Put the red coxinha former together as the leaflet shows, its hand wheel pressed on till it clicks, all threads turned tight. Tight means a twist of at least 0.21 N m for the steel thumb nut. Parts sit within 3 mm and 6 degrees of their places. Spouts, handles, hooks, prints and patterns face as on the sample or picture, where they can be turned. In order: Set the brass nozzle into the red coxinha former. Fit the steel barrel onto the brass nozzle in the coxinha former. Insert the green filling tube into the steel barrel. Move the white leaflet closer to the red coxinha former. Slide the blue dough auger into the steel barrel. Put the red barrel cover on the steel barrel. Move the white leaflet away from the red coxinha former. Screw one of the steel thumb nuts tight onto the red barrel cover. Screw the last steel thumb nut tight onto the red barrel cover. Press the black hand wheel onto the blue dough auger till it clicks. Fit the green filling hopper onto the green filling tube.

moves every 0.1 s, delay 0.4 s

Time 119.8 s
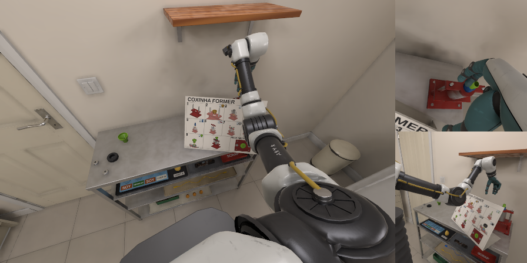C548 R556593419497599488515513598074t515502624i524590625m506591625r490540566l479539560e554584333 E473548

hold
hold
hold
hold
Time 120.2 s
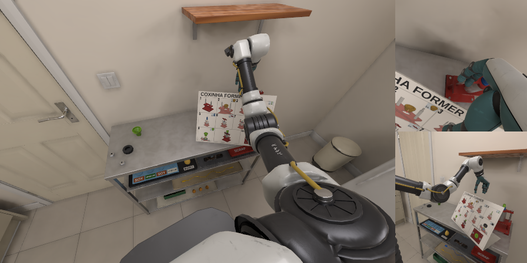C548 R558593420497599488515513598074t515502624i524590625m506591625r490540566l479539560e556584334 E473548

hold
hold
hold
hold
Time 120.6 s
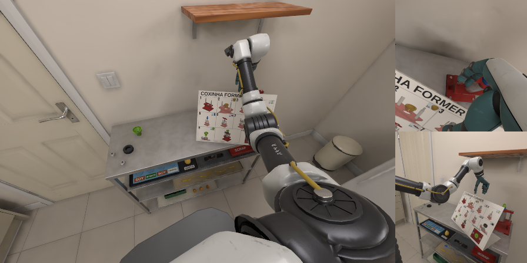C548 R557595419496599487515513598074t515502624i524590625m506591625r490540566l479539560e553584332 E473548

hold
hold
hold
R500503498499499499500t500509500i500491500m500492500
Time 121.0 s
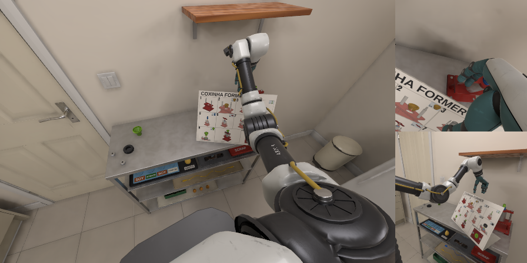C548 R556594419497599488515513598074t515502624i524590625m506591625r490540566l479539560e554584333 E473548

R500509497498497499500t500513500i500488500m500488500
R501513497497497499500t500513500i500488500m500488500
R501512498t500511500i500489500m500488500
R501507499t500508500i500495500m500495500
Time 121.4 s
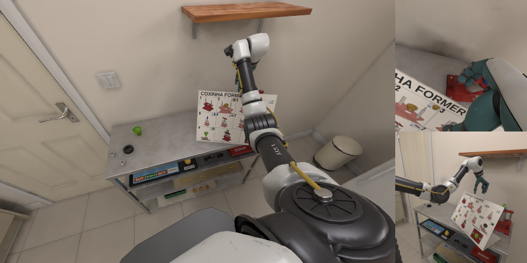C548 R557594419497599487515513598070t515504624i524589625m506589625r490540566l479539560e554584333 E473548

Rt500502500i500496500m500495500
R499498498t500502500i500498500
Rt500504499i500496499m500496499l500500499
Rt500502500i500499500m500499500l500501500
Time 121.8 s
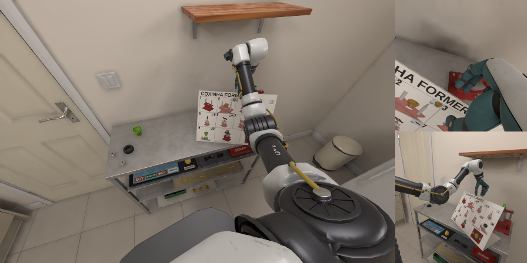C548 R557600419498599484512516598041t515519624i524574625m506574625r490540566l479539560e554585332 E473548

Rt500509499i499495499m500495499r500500499l500501499
R499499499t500503501i500497501m500496501r499500500l500500501
R499503500t500503500i500496500
R498509501500499500500t500502501i500497501m500496501r500500501
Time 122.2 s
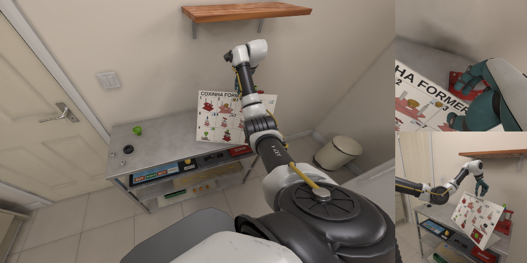C548 R557600419498599484512516598034t515522624i524571625m506571625r490540566l479539559e554585332 E473548

R498514500t500504500i500495500m500495500
R498517498t500504500i500495500m500494500
R499515497t500505500i500494500m500494500l500500499
R500512496t500504500i500495500m500500499
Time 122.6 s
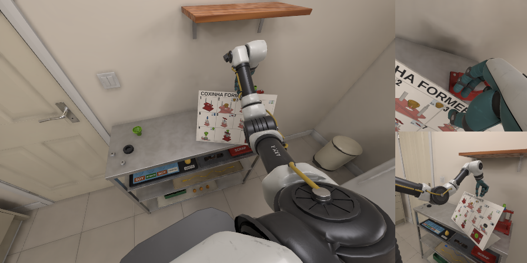C548 R557601420498599484512516598026t515526624i524567625m506567626r490540566l479539560e554586332 E473548

R500506497t500504500i500494500
Rt500505500i500494500m500503500
Rt500505500i500494500
Rt500505500i500494500
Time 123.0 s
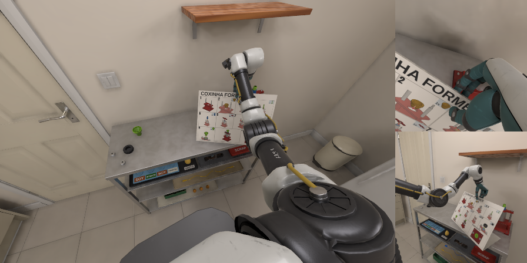C548 R557608419498599484511516598014t515532625i523561626m506561626r490540566l478539560e555589330 E473548

Rt499505500i500499499
Rt499505500i500500499
Rt500507498i499494498m500496499r500500499
Rt502513494i498490497m500493497r500500497l501500498
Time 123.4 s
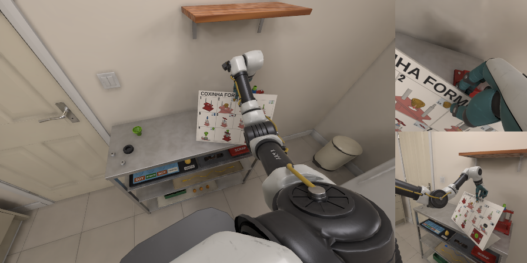C548 R557609419498599484511516598007t516537625i524555626m506564625r490540566l478539559e555590329 E473548

Rt502518492i497486495m500491496
Rr500500497l501501497
Rt502517493i496486495m499496499r500500497
Rr500500497l501500498
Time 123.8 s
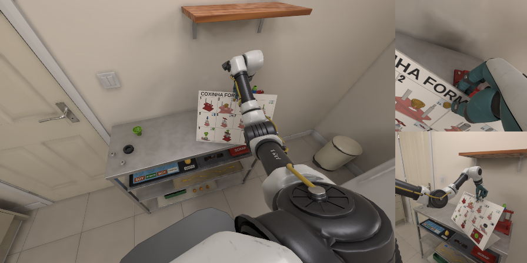C548 R557609419498599484511516598003t515540624i524554626m506560624r490540565l479539559e555590330 E473548

Rr500500497l500500498
Rm500497499r500500497l500500498
hold
R500497495502500500500r500501497l500501498
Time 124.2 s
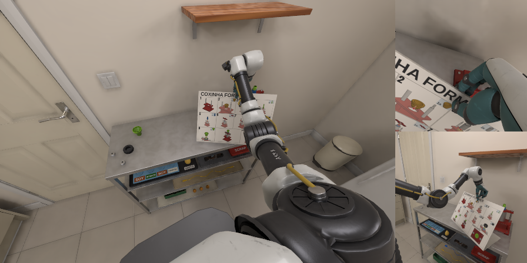C548 R557609419498599484511516598000t515541624i524553626m506556623r490540562l479540556e555589329 E473548

R499495490505500499500
R499491482508500499500
R497488476510500499500t504517493r499501499l500501498
R497487471511500499500
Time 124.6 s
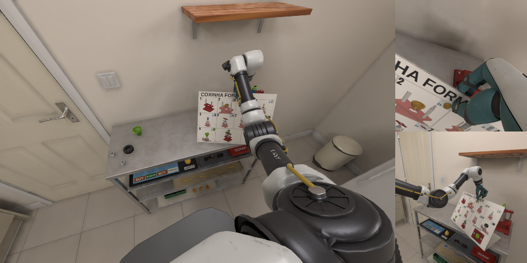C548 R557609419498599484511516598000t515541624i523553626m506556623r490540559l479540553e555590329 E473548

R496488470512500499500
R496490472511499499500m500496498r500501499
R497493477509499500500
R497490484506499500500
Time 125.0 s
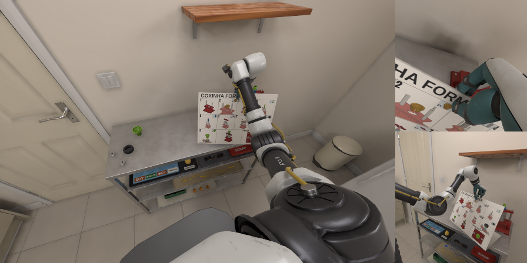C548 R556605412500600496512504599000t514541624i523553626m506556623r490541557l478541551e565598321 E473548

R496483491503498500500
R491478494501497500500
R484478492500496500500
R476485488500494500500
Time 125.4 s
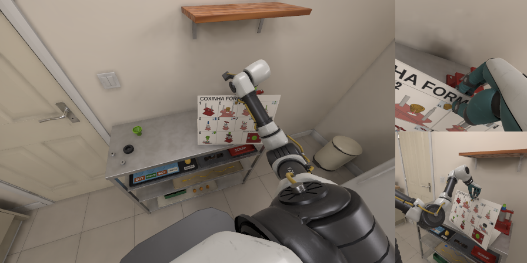C548 R555603403501600508511491599000t514540624i523552626m506556623r490542556l478542551e577600313 E473548

R469491483500493500500
R464496482500493500500
R463497485500493500500
R462497492500493500500
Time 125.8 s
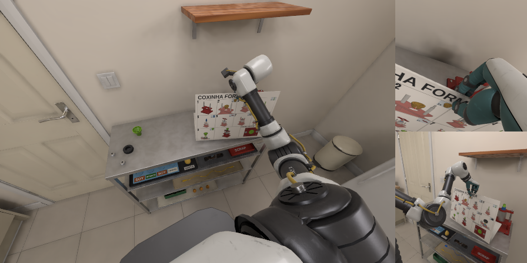C548 R550596400501600509506491599000t514540624i523552626m506556623r490542556l478542551e575600314 E473548

R461497498500493500500
R461497503500493500500
R461498508500492500500t505517493i498489495m500495497r500501500
R462498512500492500500
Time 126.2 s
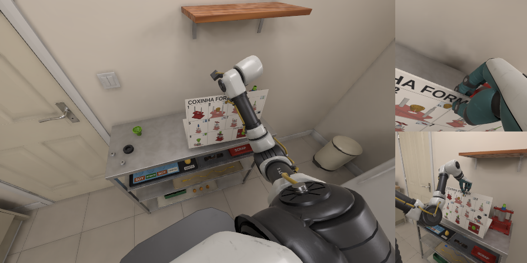C548 R536595395500600509497491600000t514540624i523551626m506557623r490542556l478542551e561606316 E473548

R462497516501492500500
R463497517501493500500
R464497518501493500500
R468500516500493501500
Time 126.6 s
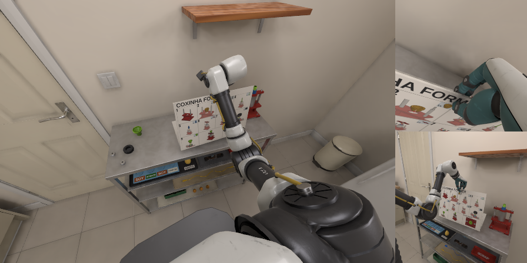C548 R522596399499600509486491599000t515540624i524551625m506557623r490543556l478542551e542607318 E473548

R473505514500494501500t505517493i496490496m499493497
R481512509501495500500
R489516504501496500500
R494515504499497500500
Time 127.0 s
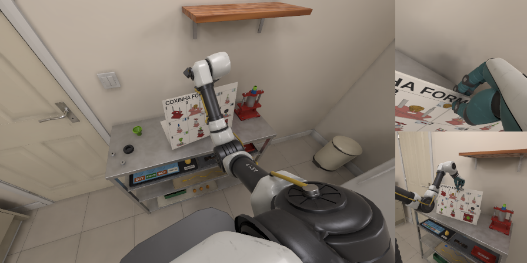C548 R508596406498600509477491597000t515540624i525551625m507557623r490543556l478542551e528603321 E473548

R496509508497499499500
R495510515493500498500
R493512521490500497500
R493515525489500496500
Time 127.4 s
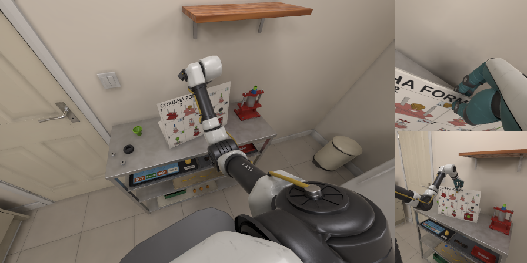C548 R503601410497600509471491595000t515541623i524552626m506557623r490543556l478542551e526602321 E473548

R493517526488500496500t505515494i497488494
R494517523489501496500
R495512517491501497500
R496505509495500498500
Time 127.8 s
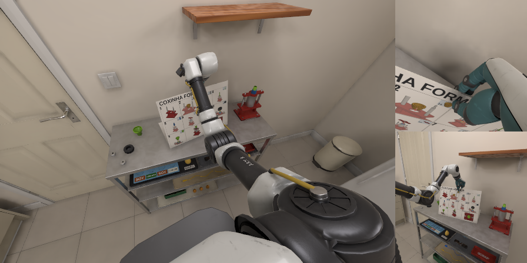C548 R500603418500600499471501596000t515542623i524552626m506557623r490543556l478542551e522592328 E473548

hold
R499499498
hold
hold
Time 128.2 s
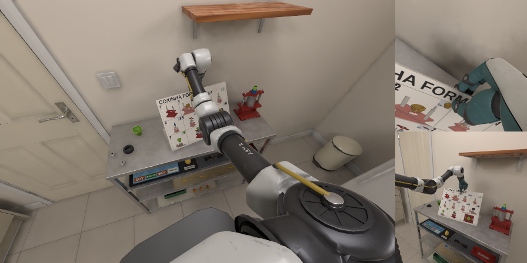C548 R498609424505599486471515595000t516542623i524553626m506557623r490543556l478542551e517577332 E473548

hold
hold
Rt505514495i496486495m499493496
R499499498
hold
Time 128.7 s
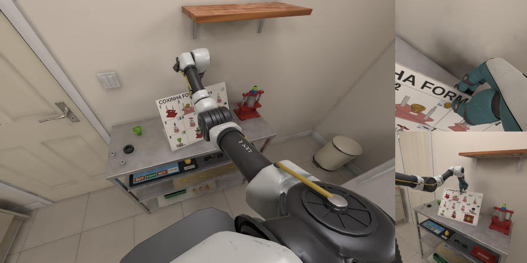C548 R498609425505599485471515594000t516542623i524553626m506557623r490543556l478542551e517577333 E473548

hold
R499499498501500501500
hold
Rt504512496i497490496m500495497
R500498498500501500500t501504499i499496499m500498499
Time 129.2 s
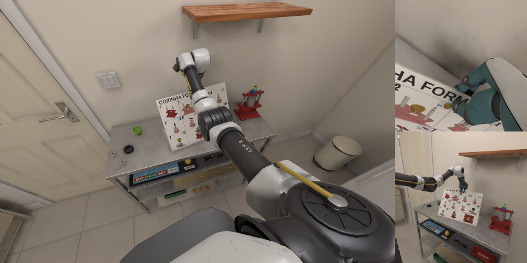C548 R498609425505599485471515595000t515541624i524553626m506557623r490543556l478542551e517577333 E473548

R501498498t500499500i500501500m500501500
Rt500497500i500503500m500503500
Rt500495500i500505500m500505500
Rt500482500i500520499m500519501r500499502l500499504
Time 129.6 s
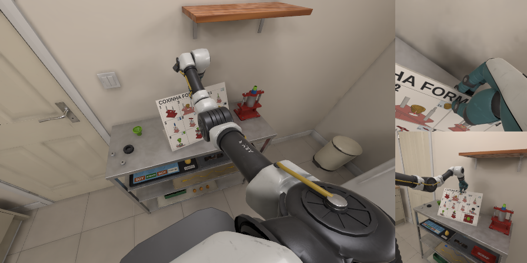C548 R498609425504599486471515595000t515541624i524553626m506557623r490543556l478542551e517577333 E473548

R499497499t500475500i500522499m500523502r500498506l500499503
R499495499t500480501i499519499m500516502r500499504l501498506
R499491499t500490500m500505501l500500503
R499486499r500498503l500500503
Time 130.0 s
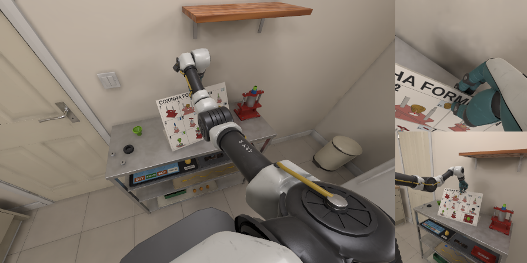C548 R498609425504599485472515595008t515536624i525557626m506561623r490543556l478542551e517577333 E473548

R499482500r500498504l500500502
R499480500
R499481499r500500502
R499481498501500501500l501500501
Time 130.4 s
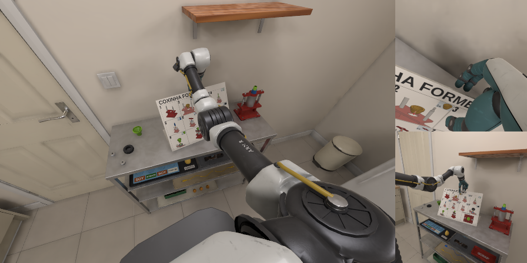C548 R498608425504599485472515595050t515515624i524579625m506580625r490541561l478540556e517576333 E473548

R500483497502500501500r500501501
R500488497
R500494498501500500500l500499501
hold
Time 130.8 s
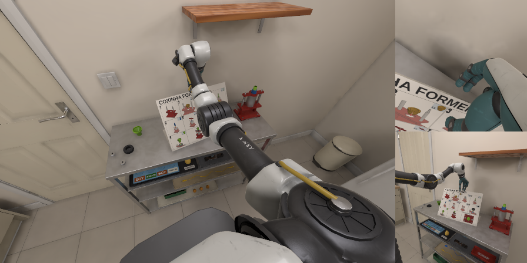C548 R498601426504599486472515595050t515514624i524579625m506579625r490539565l478540558e516572335 E473548

hold
hold
B500500503
B498501511
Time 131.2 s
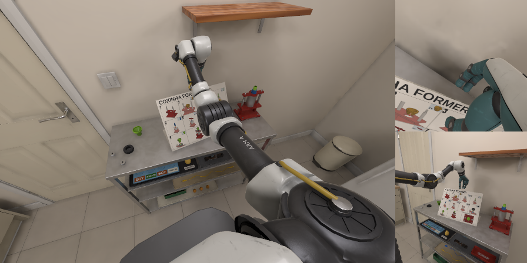C548 R498598426503599488472513595050t515514624i524579625m506579625r490540566l479539560e516572335 E473548

B496502524
B494503537
B492504549
B490505559
B489505568
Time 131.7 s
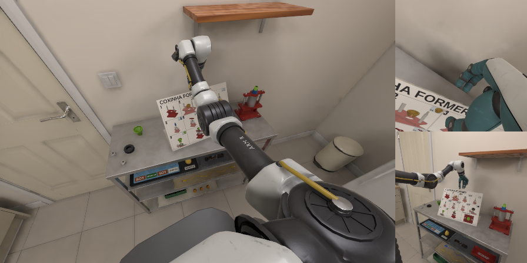C548 R498598425503599487472513595050t515514624i524579625m506579625r490540566l479539560e515572334 E473548

B488506574
B487506578
B486506580
B486506580
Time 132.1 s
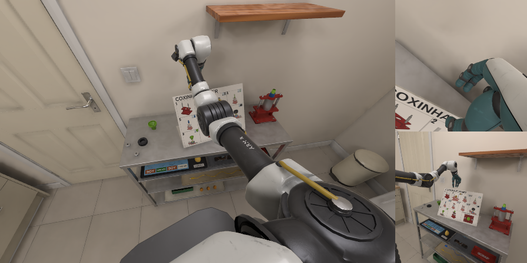C548 R498598425503599487472513595050t515514624i524579625m506579625r490540566l479539560e514572334 E473548

B487506578
B488505573
B489505566
B491504558
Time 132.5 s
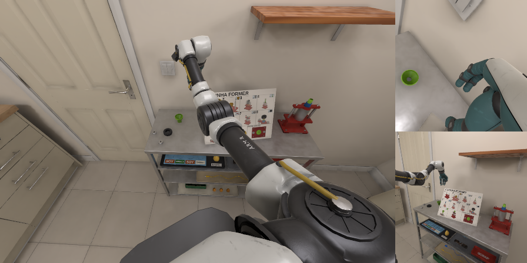C548 R498598425503599487472513595050t515514624i524579625m506579625r490540566l479539560e514572334 E473548

B493504547
R500498498 B494503536
B496502523
B498500509
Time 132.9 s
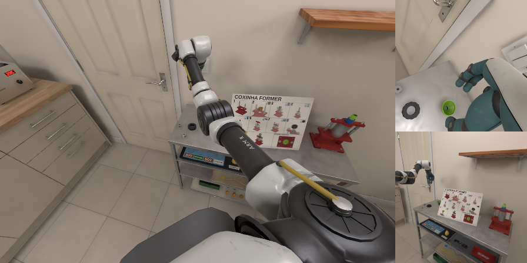C548 R498598426503599487472513595050t515514624i524579625m506579625r490540566l479539560e515572335 E473548

hold
hold
hold
hold
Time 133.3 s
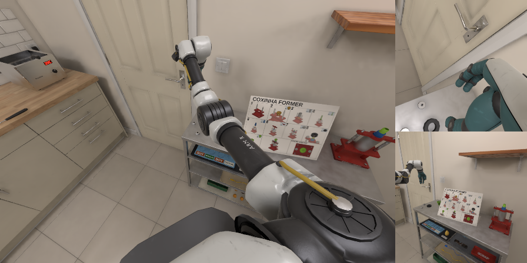C548 R498597426504599488472513595050t515514624i524579625m506579625r490540566l479539560e517572335 E473548

hold
hold
hold
hold
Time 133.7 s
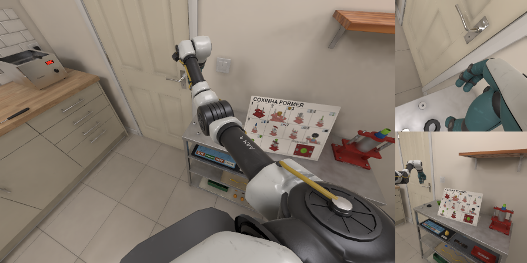C548 R498598426503599487472513595050t515514624i524579625m506579625r490540566l479539560e516572334 E473548

R501508494501500500500
R502520489
R505537482502500500500
R507545479503500501500
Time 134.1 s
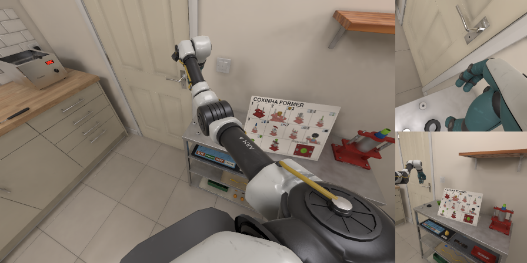C548 R498598425503599487472513595050t515514624i524579625m506579625r490540566l479539560e516572335 E473548

R508553475503500501500
R508554475503500501500
R508554475503500501500
R508556475504500501500
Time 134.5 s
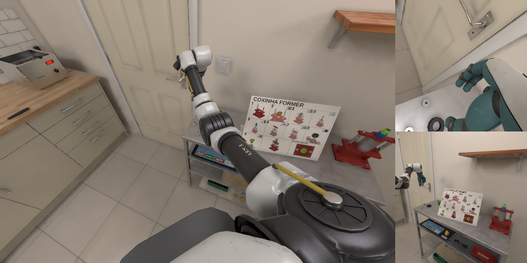C548 R500610420503599490472510595050t515514624i524579625m506579625r490540566l479539560e520587329 E473548

R507556477504500501500
R506556480503500501500
R504552485503500501500
R503548490503500501500
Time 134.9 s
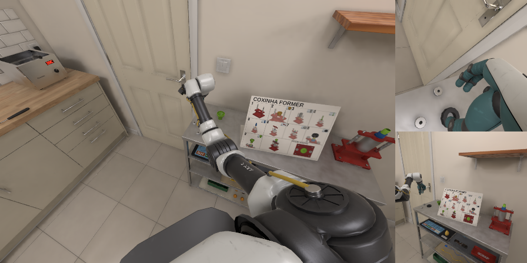C548 R503632412502600495472506596050t515514624i524579625m506579625r490540566l479539560e526606317 E473548

R501539494
R500527497
R499514498501500500500
hold
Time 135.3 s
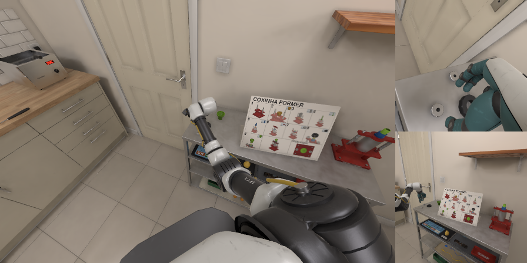C548 R504653406500600499472501596050t515514624i524579625m506579625r490540566l479539560e530616307 E473548

hold
hold
hold
R500498499
